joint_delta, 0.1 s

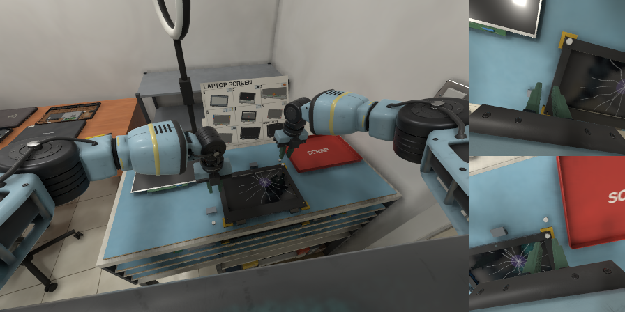R joints 100 31 -114 62 101 -68 24, 580 -288 83, 2 0 -100, 8 -100 0, 21. L joints 92 9 -101 80 -95 77 -104, 463 5 74, 0 1 -100, 8 -100 -1, 21. Torso joints 511. Base. Head -8 45. Camera 101 -12 589, 70 -10 -71, -14 -99 0

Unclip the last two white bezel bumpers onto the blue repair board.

R503501500501502498499500 L498445514352521507404500 T499 B500500500 E499500
